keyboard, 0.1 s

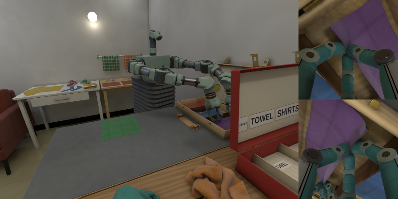R 417 426 766, 31 94 -16, -28 25 93, 5, tips 0 -6 146, 10 7 147, -11 8 147. L 568 424 823, 28 94 -17, 29 -26 -92, 5, tips 0 6 145, 10 -7 147, -10 -7 147. Base. Camera 484, -1 34 94, 100 3 0

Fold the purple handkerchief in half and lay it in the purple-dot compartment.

R> a1 f2 w2 x4 L> f2 w2 x3
